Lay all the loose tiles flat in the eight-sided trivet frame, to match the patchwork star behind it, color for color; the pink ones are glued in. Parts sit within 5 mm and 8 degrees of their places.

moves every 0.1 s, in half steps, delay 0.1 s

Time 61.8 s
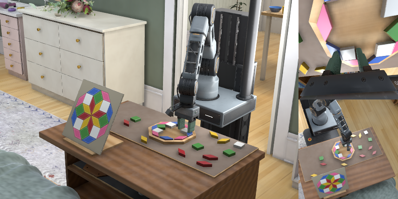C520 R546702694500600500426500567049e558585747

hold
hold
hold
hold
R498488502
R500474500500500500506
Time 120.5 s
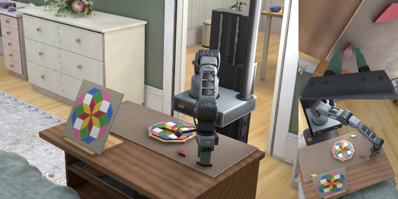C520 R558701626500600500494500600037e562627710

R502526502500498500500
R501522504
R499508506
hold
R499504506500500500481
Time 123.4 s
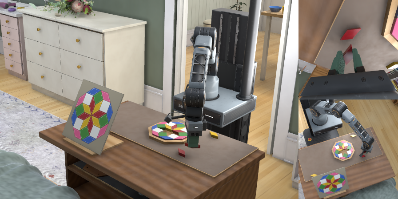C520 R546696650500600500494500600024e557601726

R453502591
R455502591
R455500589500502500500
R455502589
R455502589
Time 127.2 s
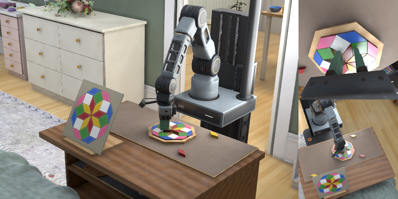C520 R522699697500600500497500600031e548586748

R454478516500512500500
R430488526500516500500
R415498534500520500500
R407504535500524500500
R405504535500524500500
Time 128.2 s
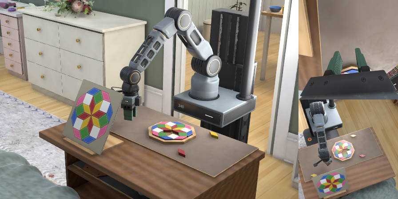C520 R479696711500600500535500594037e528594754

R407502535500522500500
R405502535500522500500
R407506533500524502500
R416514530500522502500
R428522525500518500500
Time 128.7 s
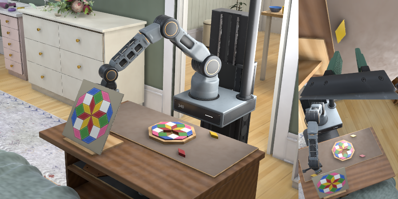C520 R455697720500600500554500584037e515604756

R447526518500512500500
R464526512500508502500
R483516506
R494506503
R498502500500500500500
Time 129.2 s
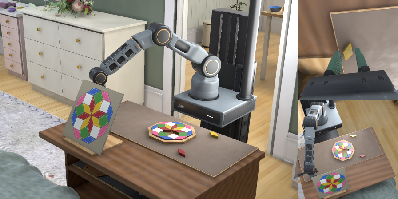C520 R447701723500600500559500580037e510610757

hold
R498506500
R498516500
R498526500500502500500
R496522500
hold
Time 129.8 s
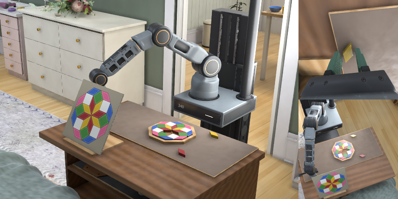C520 R447705722500600500560500580037e509612756

hold
R498502500500500500481
hold
hold
R498504502
hold
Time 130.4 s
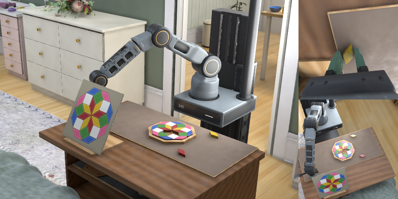C520 R447705722500600500560500580025e509612756

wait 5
R496504500
hold
hold
hold
R498484500
R500464500500498500500
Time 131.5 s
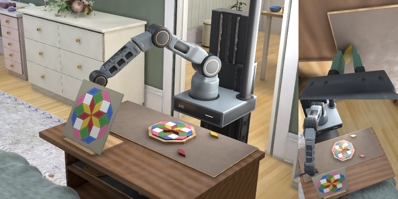C520 R447704722500600500560500580024e509611756

R513456494500492500500
R528464487500482498500
R545480479500472498500
R558496475500466500500
R564502472500464500500
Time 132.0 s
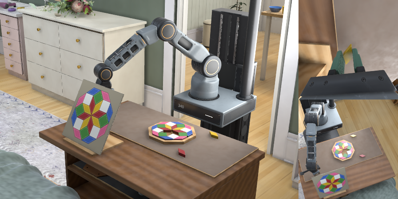C520 R457696718500600500544501590024e517603756

R564502472500464498500
R562502471500462498500
R562504471500462500500
R564502472500464500500
R564502472500464498500
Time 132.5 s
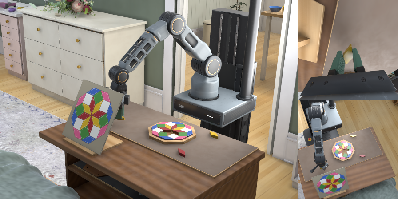C520 R475696710499600500511500599024e526596753

R564502472500462498500
R564502472500462500500
R564502472500464500500
R562502471500464498500
R562502473500464498500
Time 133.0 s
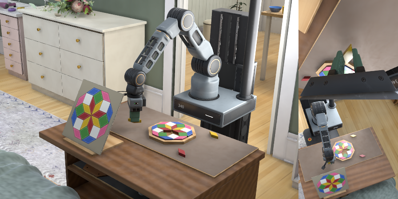C520 R492696703500600500476500597024e535591750

R564502474500464500500
R566502472500462500500
R564504472500462498500
R564506472500464498500
R562506473498464498500
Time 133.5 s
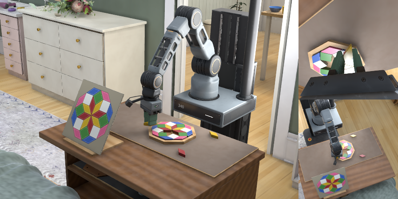C520 R510696695500600500445500583024e543588748

R558508475498466500500
R549512480500472500500
R534514486500480498500
R521514491500486498500
hold
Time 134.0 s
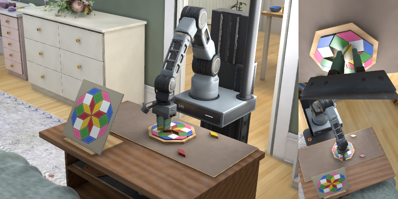C520 R522699690500600500427500568024e548588745

hold
R498502502
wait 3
R498500502
hold
hold
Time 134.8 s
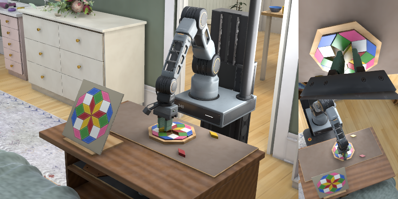C520 R522699690500600500426500568024e548588745

hold
R498504502
R498508502
R498512502
R498516502
R498514502
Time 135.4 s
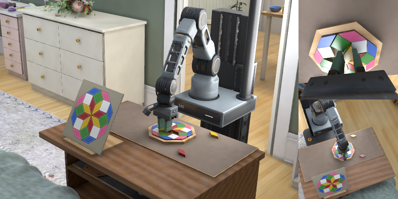C520 R522701690500600500426500568024e547589744

R498512500
hold
R498504502
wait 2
R498502502500500500514
R498502502500500500507
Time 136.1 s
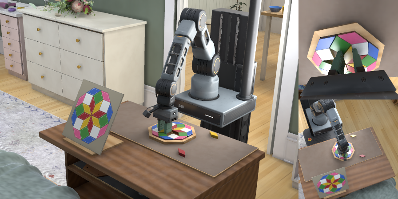C520 R522702690500600500426500568024e547590743

hold
hold
hold
hold
hold
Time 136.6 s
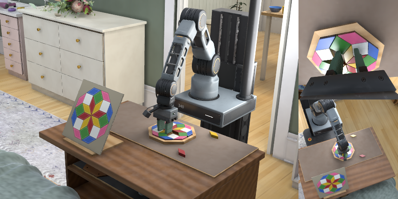C520 R522702690500600500426500568031e547590743

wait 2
R498488502
R502474502500498500506
R516472502500492500500
R534480500500484500500
R552490500500476500500
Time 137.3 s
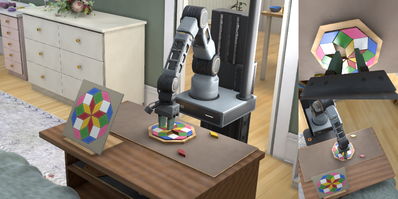C520 R526697690500600500423500563037e550587746

R566496500500468500500
R573502499500466498500
R573502499500466498500
R572502501500466500500
R574502501500464500500
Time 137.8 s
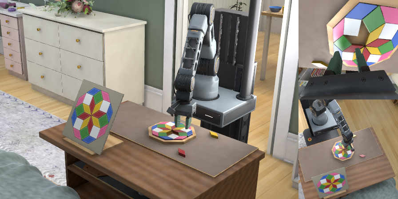C520 R545696690499600500407499537037e559584748

R575502499500464498500
R573502499500466498500
R572504501500466498500
R570508501498466498500
R564516500498470498500
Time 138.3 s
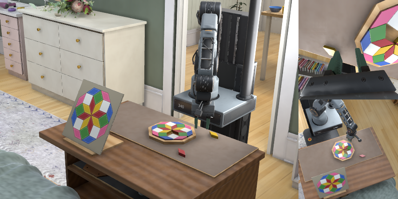C520 R566697689500600500400500505037e567583748

R557520499500474500500
R540522501500482500500
R524520501500488498500
R510512503500494498500
hold
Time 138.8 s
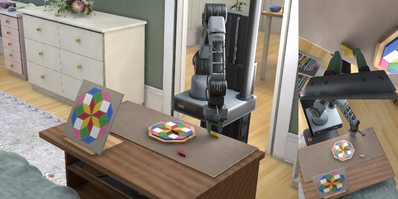C520 R576701689500600500401500490037e571584745

hold
hold
R496516500
R494528501500498500481
R494522501
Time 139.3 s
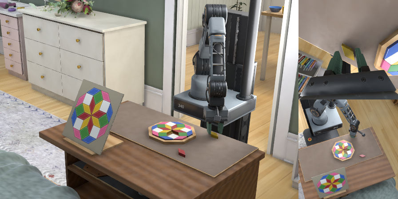C520 R576704689500600500401500489037e571586743

hold
R498502502
hold
hold
hold
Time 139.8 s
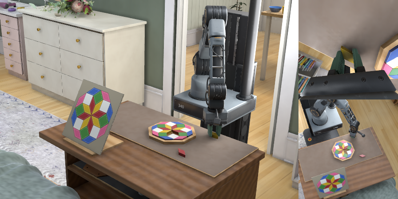C520 R575705689500600500401500489024e571586742

hold
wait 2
R498480502
R494460501
R474456501
R446468497500502498500
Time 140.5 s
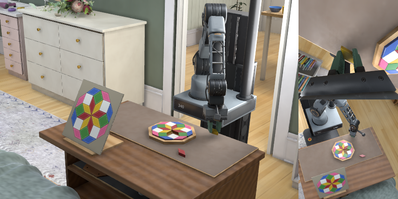C520 R574698689500600500401500489024e570583747

R416482496500504498500
R398496495500506500500
R390502495500506502500
R390504495502506502500
R398508494
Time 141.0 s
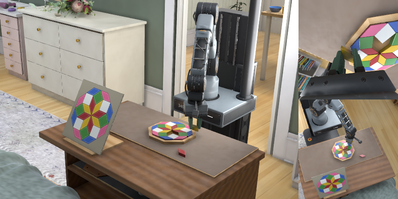C520 R548696687501600500400501493024e560584747

R414514495500504500500
R438516496
R458516499500502502500
R480512500
R492506501
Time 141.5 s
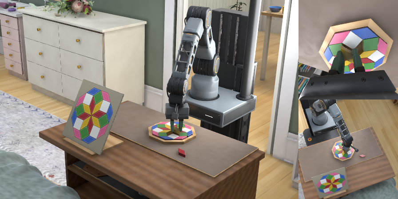C520 R534699686500600500400500496024e553588743

R498502502
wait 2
R498504502
R500508502
R500512502500502498500
R498514502
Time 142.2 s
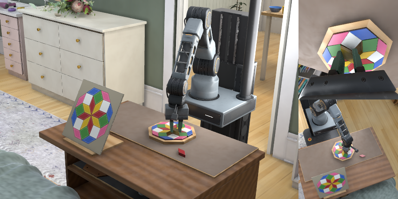C520 R534700686500600500400500496024e553588743

R496514500
R498510500500500500515
R498506500500500500507
hold
R498502502
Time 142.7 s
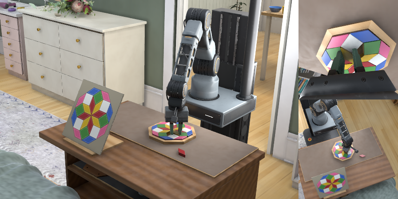C520 R534702685500600500400500496025e552589741

hold
hold
hold
hold
R498488502
R498476500500500500506
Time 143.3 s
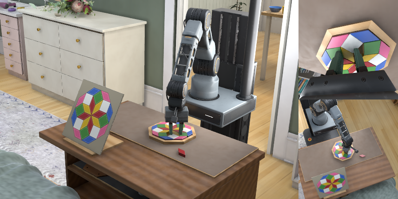C520 R534701685500600500400500496031e552589742

R500472480
R503478456
R505490428500502500500
R507498410
R508502402500502500500
